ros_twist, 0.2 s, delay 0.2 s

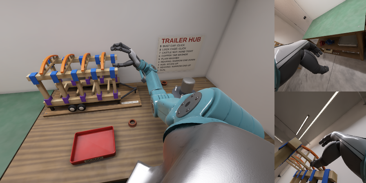R 501 -528 264, 80 60 1, -4 3 100, 72, tips 15 3 125, 21 91 126, 4 91 125. L 469 380 191, 0 0 -100, -100 0 0, 50, tips 15 -14 124, 22 -80 125, 4 -79 126. Base. Head -60 39. Camera 109 -74 519, 38 -67 -63, -87 -50 0

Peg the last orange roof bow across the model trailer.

right_twist: {linear: {x: -0.106, y: 0.073, z: 0.174}, angular: {x: 0.00, y: 0.00, z: 0.00}}
right_gripper: {position: 0.096}
right_thumb: {thumb_x: 0.000, thumb_y: 0.000, thumb_z: 0.000}
right_index: {index_x: 0.001, index_y: 0.011, index_z: -0.004}
right_middle: {middle_x: 0.000, middle_y: 0.000, middle_z: 0.000}
left_twist: {linear: {x: 0.000, y: 0.000, z: 0.000}, angular: {x: 0.00, y: 0.00, z: 0.00}}
left_gripper: {position: 0.050}
left_thumb: {thumb_x: 0.000, thumb_y: 0.000, thumb_z: 0.000}
left_index: {index_x: 0.000, index_y: 0.000, index_z: 0.000}
left_middle: {middle_x: 0.000, middle_y: 0.000, middle_z: 0.000}
cmd_vel: {linear: {x: 0.000, y: 0.000}, angular: {z: 0.00}}
head: {pan: 0.00, tilt: 0.00}
